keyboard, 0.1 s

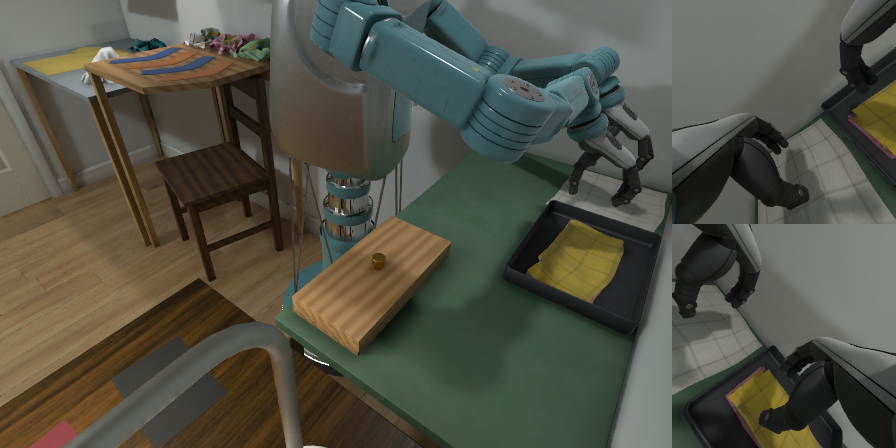R 525 437 679, 0 100 0, 89 0 -45, 62, tips 15 9 124, 21 85 125, 4 86 125. L 629 438 801, 0 100 0, -85 0 53, 62, tips 15 -8 124, 21 -85 125, 4 -85 125. Base. Camera 552, 0 60 80, 100 1 0

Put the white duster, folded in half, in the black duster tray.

R> d11 f1 w8 L> d10 f1 w9
